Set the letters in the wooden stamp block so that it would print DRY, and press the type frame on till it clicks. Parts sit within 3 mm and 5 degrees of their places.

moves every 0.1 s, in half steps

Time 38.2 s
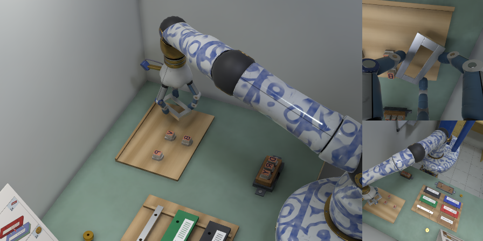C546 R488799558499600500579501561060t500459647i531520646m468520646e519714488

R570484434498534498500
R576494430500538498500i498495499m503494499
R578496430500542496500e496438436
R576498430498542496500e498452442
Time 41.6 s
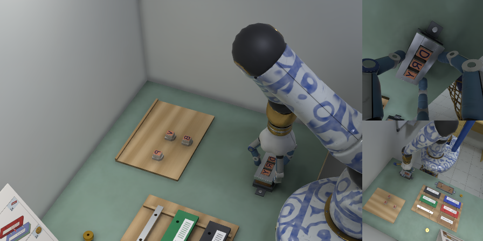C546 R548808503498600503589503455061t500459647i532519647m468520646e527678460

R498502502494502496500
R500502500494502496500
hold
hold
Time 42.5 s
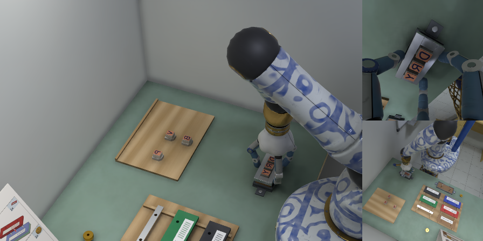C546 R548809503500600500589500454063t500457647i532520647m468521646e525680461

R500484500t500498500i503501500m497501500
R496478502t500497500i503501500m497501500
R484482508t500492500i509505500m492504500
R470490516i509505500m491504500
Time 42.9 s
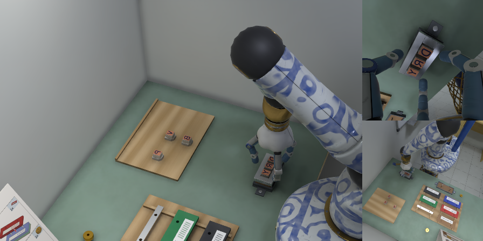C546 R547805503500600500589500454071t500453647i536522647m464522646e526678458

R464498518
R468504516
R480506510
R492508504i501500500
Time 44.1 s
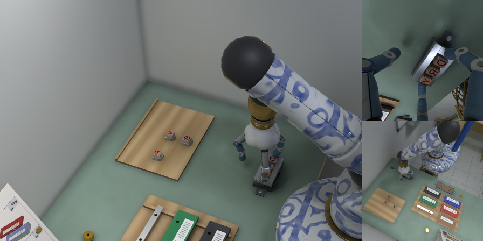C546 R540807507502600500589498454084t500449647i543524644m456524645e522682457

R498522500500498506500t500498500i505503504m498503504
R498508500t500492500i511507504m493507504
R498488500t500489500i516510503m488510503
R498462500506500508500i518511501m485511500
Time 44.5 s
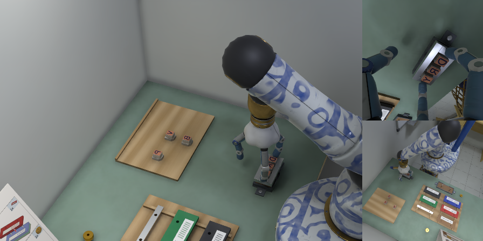C546 R540806507501600499589498455098t500442647i549529648m451529649e523681457

R496436504512500510500i510505499m493504499e542446462
R488422508516500514500i499499498m500499498e554438450
R478422514520500514500i495497499
R474430518522500516500m502498499
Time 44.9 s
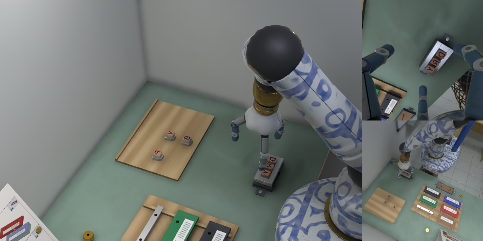C546 R537791509492599511589512455109t500438647i556532647m446532647e534669447

R472442518524500516500
R476454516522500514500
R480466512518500512500
R490482508512500508500
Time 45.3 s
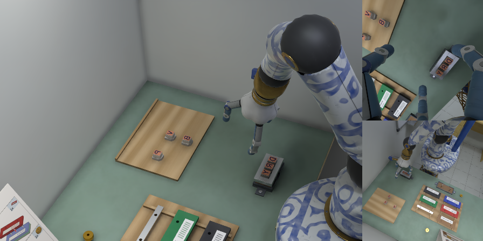C546 R532780513482595526586528458108t500438647i554531647m446531647e547660442

hold
R498500500
hold
hold
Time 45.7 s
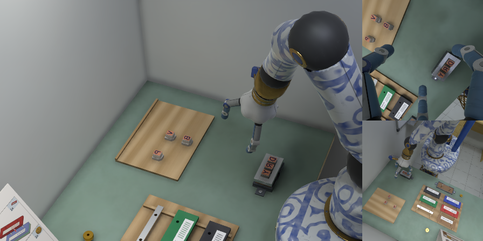C546 R531780513481594528586530459108t500438647i554531647m446531647e549660442

hold
hold
hold
hold
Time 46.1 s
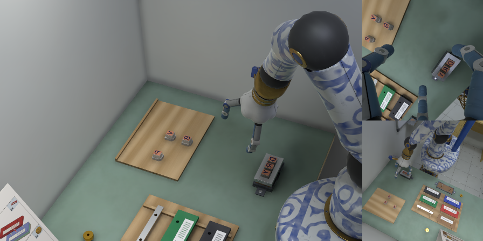C546 R531780513481594528586530459108t500438647i554531647m446531647e549660442

hold
hold
hold
hold
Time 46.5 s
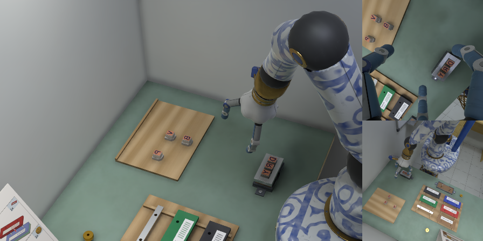C546 R531780513481594528586530459108t500438647i554531647m446531647e549660442

done
